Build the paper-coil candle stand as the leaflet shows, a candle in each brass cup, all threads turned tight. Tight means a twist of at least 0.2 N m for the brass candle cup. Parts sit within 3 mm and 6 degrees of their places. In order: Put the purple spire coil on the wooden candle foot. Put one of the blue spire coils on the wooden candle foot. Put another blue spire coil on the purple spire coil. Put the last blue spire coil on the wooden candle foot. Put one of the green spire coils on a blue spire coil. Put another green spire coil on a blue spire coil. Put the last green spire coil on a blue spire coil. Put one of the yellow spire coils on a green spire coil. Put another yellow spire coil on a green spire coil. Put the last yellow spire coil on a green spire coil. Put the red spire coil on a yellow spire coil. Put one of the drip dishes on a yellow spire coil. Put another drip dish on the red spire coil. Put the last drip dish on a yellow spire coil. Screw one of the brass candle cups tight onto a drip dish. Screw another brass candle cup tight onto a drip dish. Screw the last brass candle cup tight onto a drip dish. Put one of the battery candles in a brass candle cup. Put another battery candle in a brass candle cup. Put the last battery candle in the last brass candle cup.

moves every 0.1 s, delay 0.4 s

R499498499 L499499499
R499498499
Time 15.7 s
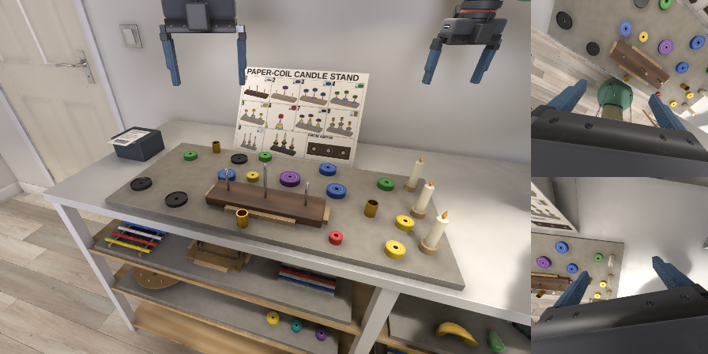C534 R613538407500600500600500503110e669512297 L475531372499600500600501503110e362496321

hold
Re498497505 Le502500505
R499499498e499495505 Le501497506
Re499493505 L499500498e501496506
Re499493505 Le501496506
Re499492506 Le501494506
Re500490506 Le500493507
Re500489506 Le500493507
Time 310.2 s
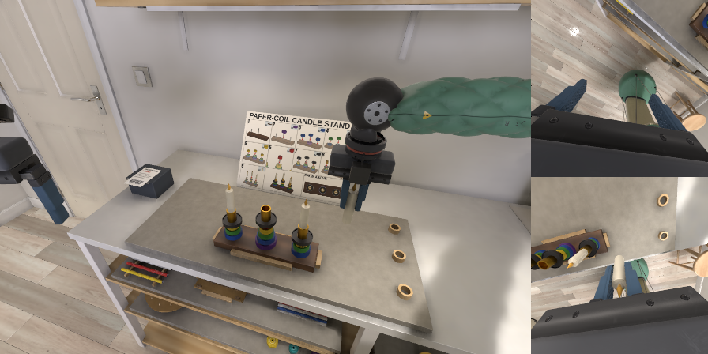C534 R544588355501600500595499468019e666529314 L407570323500600500600500503110e307544252

R459483517e459486529
R457491517e457491530
R457501517e457497530
R464518514e464507527
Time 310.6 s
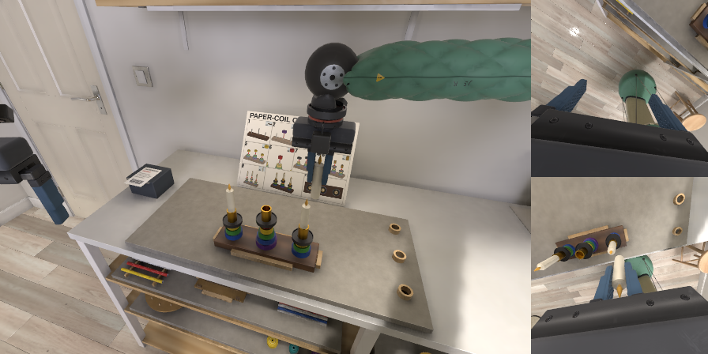C534 R527577362501600499595499468019e650520328 L407570323500600500600500503110e307544252

R473532510e472515523
R486538506e483520517
R495537502e491519512
R500528500
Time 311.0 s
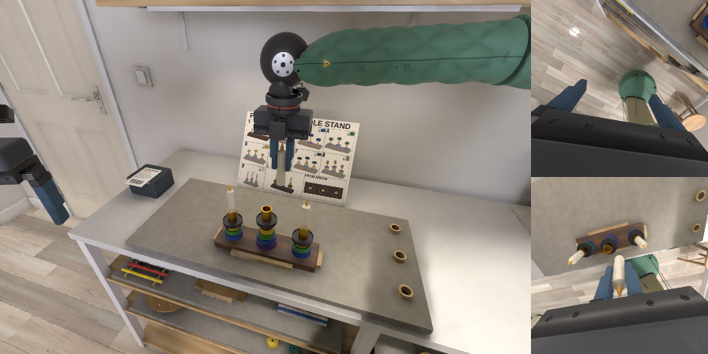C534 R508576371501600499595499468019e633515340 L407570323500600500600500503110e308544252

R500517499
R501509498
hold
hold
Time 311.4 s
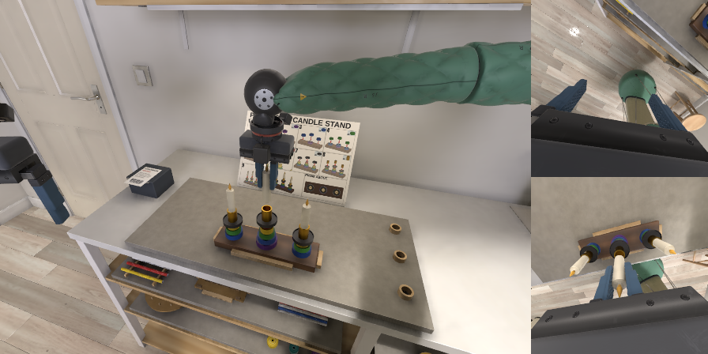C534 R502591373500600500595500468019e625521346 L407570323500600500600500503110e308543252

R501498499
hold
hold
R502498499
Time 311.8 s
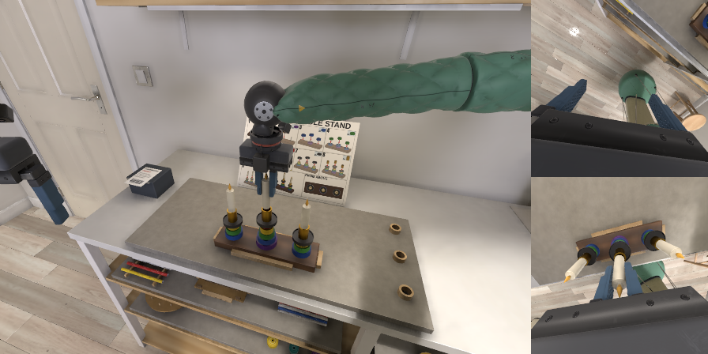C534 R502595373500600500595500468019e625523348 L407570323500600500600500503110e308544252

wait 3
R501500499
R502502499
R502503499
R501502498
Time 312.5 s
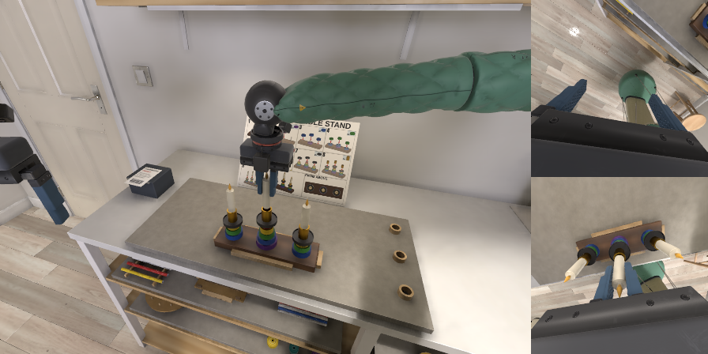C534 R502595373500600500595500468019e625523348 L407570323500600500600500503110e308544252

R501503498
R501504499
R501503499
hold
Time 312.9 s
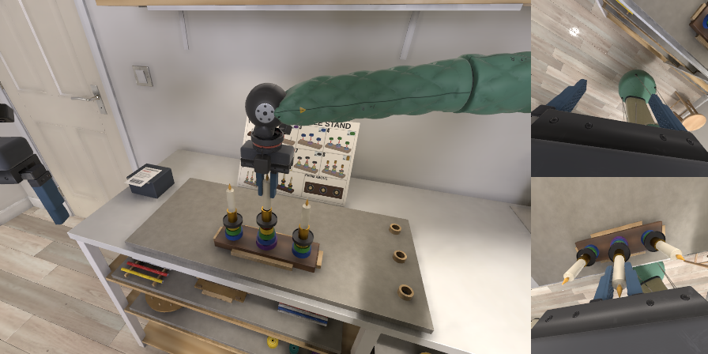C534 R502596373500600500595500468019e625524348 L407570323500600500600500503110e308544252

hold
hold
R501502499
R501506499
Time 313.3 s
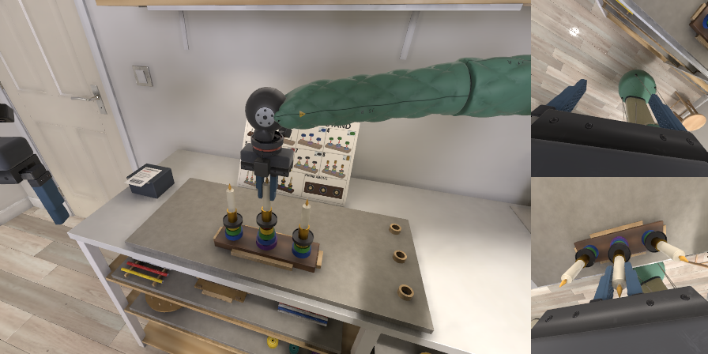C534 R502598373500600500595500468019e625525348 L407570323500600500600500503110e308544252

R501506499
R501504499501500501517
hold
R502499499500500500500
R501499499
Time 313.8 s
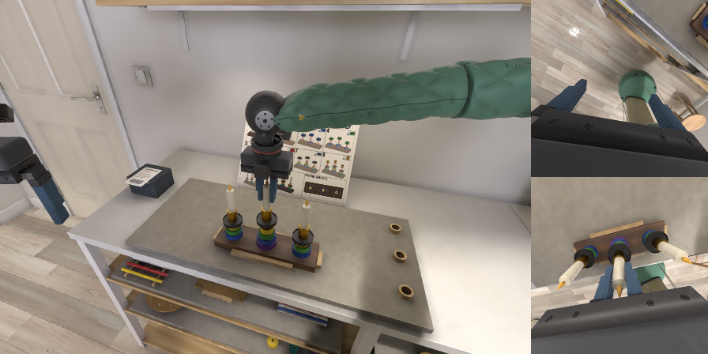C534 R502600373500600500595500468019e625526348 L407570323500600500600500503110e308544252

hold
hold
hold
R501488499500500500540
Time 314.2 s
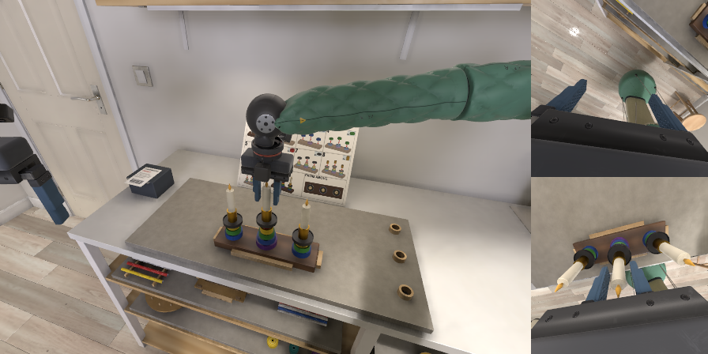C534 R502601373500600500595500468036e625527348 L407570323500600500600500503110e308544252

R501476499500500500540e496490499
R501464499500500500540e498483496
R500457497500500500540e499481495
R497460487500500500540
R493467475500500500533
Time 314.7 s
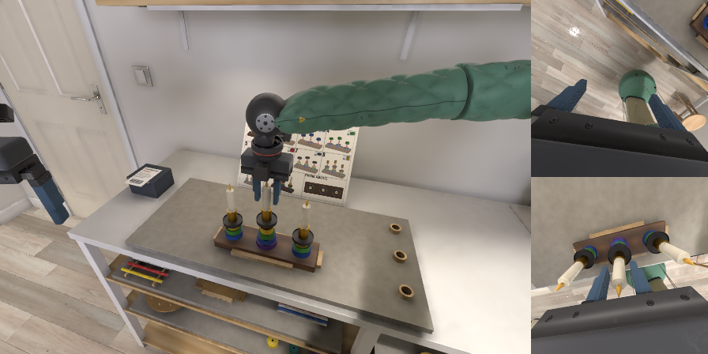C534 R502599373500600500595500468036e625526348 L407570323500600500600500503110e308544252

R490477464
R488484458e489487501
R488490460e488489502
R490491464e488491502
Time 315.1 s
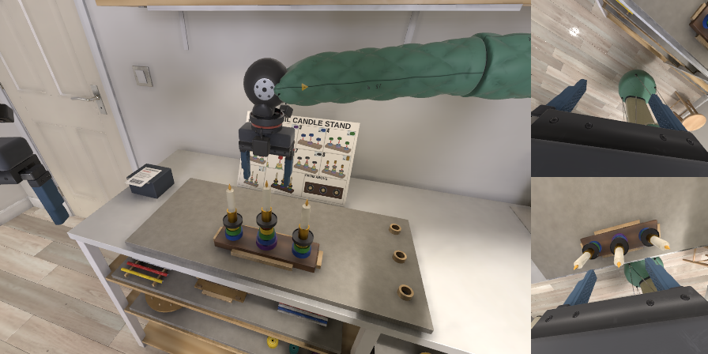C534 R502583371500600500595500468096e625517345 L407570323500600500600500503110e308544252

R493493474e491494502
R496495483
R499498491
hold
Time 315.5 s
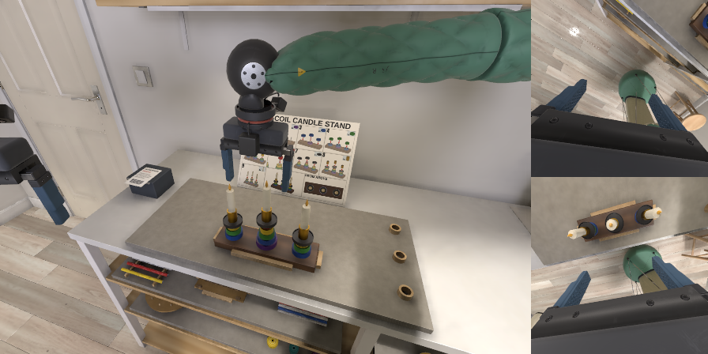C534 R496576355500600501595500468109e622511345 L407570323500600500600500503110e308544252

hold
hold
hold
hold
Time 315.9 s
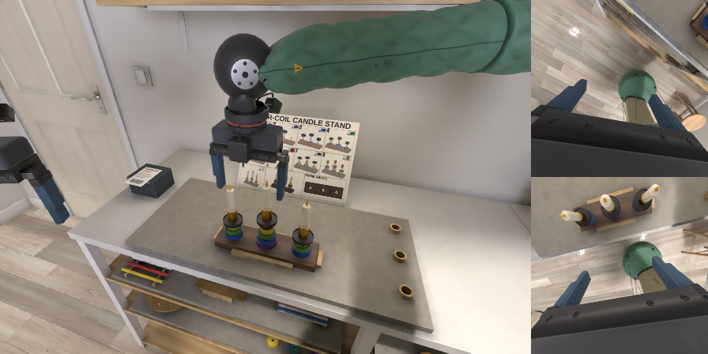C534 R494574347500600500595500468109e620508345 L407570323500600500600500503110e308543252

hold
hold
hold
hold
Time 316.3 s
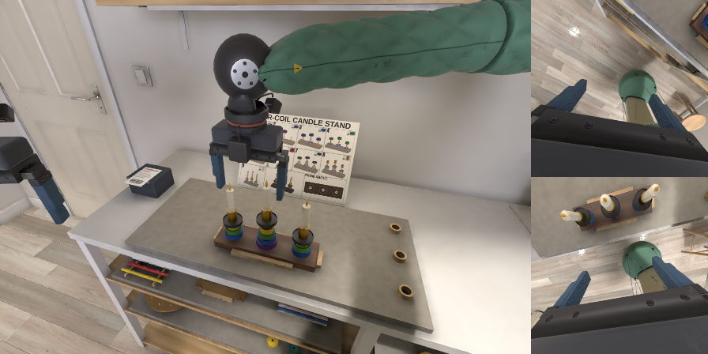C534 R494574347500600500595500468109e619508345 L407570323500600500600500503110e308543252

hold
hold
hold
hold
